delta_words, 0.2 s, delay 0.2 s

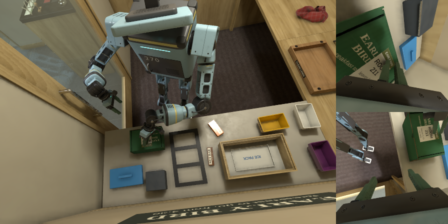R -460 1008 484, 36 92 -18, 12 -23 -97, 86. L -288 1077 250, -33 76 -56, -38 -65 -66, 14. Base. Camera 1182, -12 91 39, 99 13 0

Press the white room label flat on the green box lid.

R down 1 near 1 L left 1 up 29 away 8 tipaway 0 open 2 B500500500
